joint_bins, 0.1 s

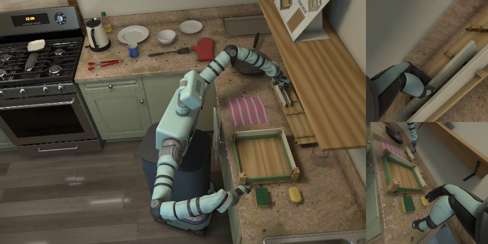R joints 32 94 3 99 155 -87 -11, 450 -353 1140, 12 19 -98, 51 83 22, 60, tips 12 3 104, 17 76 106, 4 76 105. L joints -39 139 11 79 129 -28 37, 538 553 991, 0 0 -100, -90 -44 0, 3, tips 13 -31 105, 18 -46 106, 4 -47 105. Torso joints 220. Base. Camera 508 -1023 2421, -27 60 -76, 94 34 -7

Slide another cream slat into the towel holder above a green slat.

128 128 128 128 128 128 128 190 128 128 128 128 128 128 128 128 128 130 127 128 128 128 126 128 0 128 128 128 128 128 128 128 128 128 128 128 128 128
